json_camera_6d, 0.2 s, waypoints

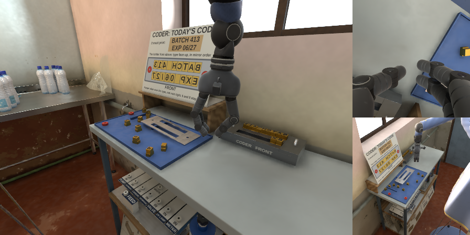R 108 35 533, -6 92 39, -93 -19 31, 18, tips 0 -21 177, 15 19 178, -15 20 178. Base. Camera 320, -2 -93 -36
{"arm": {"position": [0.108, 0.035, 0.533], "rotation": [-0.354, 0.345, -0.869, -0.933, -0.188, 0.305], "gripper": 0.018, "thumb": [0.000, -0.021, 0.177], "index": [0.015, 0.019, 0.178], "middle": [-0.015, 0.020, 0.178]}, "base": [0.000, 0.000, 0.000]}

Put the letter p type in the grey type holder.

{"arm": {"position": [0.063, 0.037, 0.532], "rotation": [0.057, 0.345, -0.937, -0.996, -0.045, -0.077], "gripper": 0.018, "thumb": [0.000, -0.021, 0.177], "index": [0.015, 0.019, 0.178], "middle": [-0.015, 0.021, 0.178]}, "base": [0.000, 0.000, 0.000]}
